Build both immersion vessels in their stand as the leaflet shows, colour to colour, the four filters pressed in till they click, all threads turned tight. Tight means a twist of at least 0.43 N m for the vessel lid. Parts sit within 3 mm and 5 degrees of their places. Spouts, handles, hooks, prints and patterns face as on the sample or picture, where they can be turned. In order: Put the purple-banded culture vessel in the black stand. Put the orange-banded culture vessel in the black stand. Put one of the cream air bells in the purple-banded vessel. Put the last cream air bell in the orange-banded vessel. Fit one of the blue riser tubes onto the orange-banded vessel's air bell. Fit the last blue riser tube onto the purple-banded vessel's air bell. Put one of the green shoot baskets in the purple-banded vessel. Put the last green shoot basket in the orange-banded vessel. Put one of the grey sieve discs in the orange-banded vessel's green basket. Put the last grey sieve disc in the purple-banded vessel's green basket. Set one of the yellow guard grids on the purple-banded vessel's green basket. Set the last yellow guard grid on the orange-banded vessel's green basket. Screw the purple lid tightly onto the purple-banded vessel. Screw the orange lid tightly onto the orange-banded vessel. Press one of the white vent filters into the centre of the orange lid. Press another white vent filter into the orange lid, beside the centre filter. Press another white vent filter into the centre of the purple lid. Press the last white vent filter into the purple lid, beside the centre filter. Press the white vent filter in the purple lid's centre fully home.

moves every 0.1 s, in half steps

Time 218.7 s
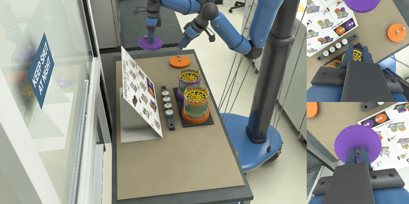C540 R488692595488599496491494401015e555664641 L524689572451584521558514580025e610694571

R568532441505466496500 L502524403490512497500
R572532445505466496500 L501524402488512497500
R574530451505466496500 L501524402488512497500
R578530456505466493500 L501526402489514499500
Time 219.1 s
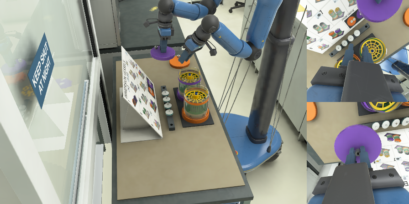C540 R504700583492600497518499402015e563668636 L524695551454587520566518573025e607694567

R580530459505466493500 L501526402489514499500
R583532462503466495500 L501524402490512497500
R583530462503466495500 L502524403490512497500
R583530462503466495500 L502524403489512499500
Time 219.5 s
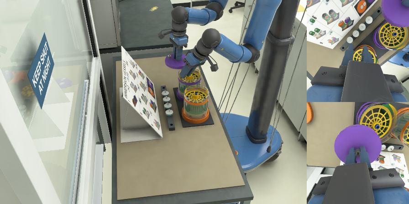C540 R522707574497600499543501410015e572671634 L524701529457589518574522564025e602692559

R575528463503468495500 L502522409490512497500
R565526466501474494500 L500520420492510496500
R546518474500484497500 L501514443
R528510483 L501508466497502500500
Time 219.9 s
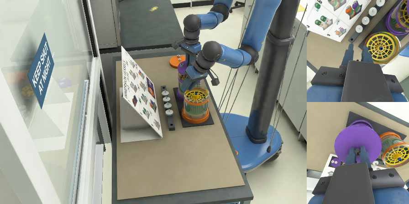C540 R536712566500600500560501420015e578673631 L524706511460590517579524557025e598689551

R512502493499498498500 L500502487
L499498498
hold
hold
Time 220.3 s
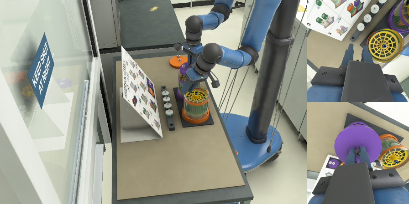C540 R537713565500600500560500420015e579673631 L524706509460590517579524556025e598689550

R495500497
R489500493
R488500492
R488502492
